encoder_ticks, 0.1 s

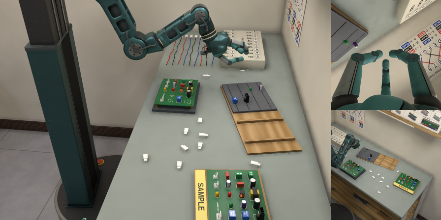R joints -4 14 108 -8 -97 -27, 607 44 137, 84 23 -49, 36 44 83, 19, tips 0 -18 152, 15 9 152, -15 9 152. Torso joints 686. Base. Camera 357 -1232 715, -4 84 -55, 100 2 -4
2008,2209,3275,1960,939,1743,19,0,-18,152,15,9,152,-15,9,152,686,0,0,2048

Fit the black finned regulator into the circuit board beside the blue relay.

2023,2226,3251,1989,946,1842,19,0,-18,152,15,9,152,-15,9,152,686,0,0,2048
